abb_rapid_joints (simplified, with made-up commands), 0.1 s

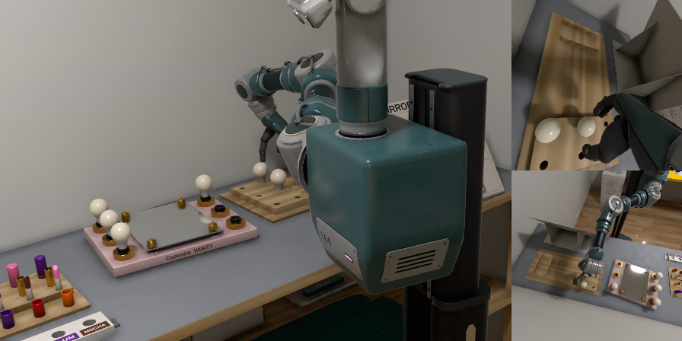R joints 69 124 -98 51 97 -90 123, -105 -772 111, 24 -8 -97, -92 29 -25, 60, tips 15 9 124, 24 84 125, 6 84 125, -10 40 66, -22 39 59. Torso joints 627. Base. Camera 510 845 677, -31 -90 -32, -94 34 -7
MoveAbsJ [68.7,124.1,-98.4,51.0,96.7,-89.7,123.1], v10, fine, tool0;
g_MoveTo 60.2;
Set_thumb [15.5,9.1,124.3];
Set_index [23.6,84.2,125.1];
Set_middle [6.2,84.5,125.2];
Set_ring [-10.0,40.4,65.8];
Set_little [-21.6,38.8,59.4];
Set_torso [627.4];
Set_base [0.0,0.0,0.0];

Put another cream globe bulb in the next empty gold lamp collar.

MoveAbsJ [69.9,123.6,-99.9,50.5,96.7,-88.9,123.1], v60, fine, tool0;
g_MoveTo 60.0;
Set_thumb [15.3,9.3,124.3];
Set_index [23.5,84.5,125.0];
Set_middle [6.2,84.7,125.1];
Set_ring [-10.0,40.6,65.7];
Set_little [-21.3,38.7,59.3];
Set_base [0.1,0.0,0.0];
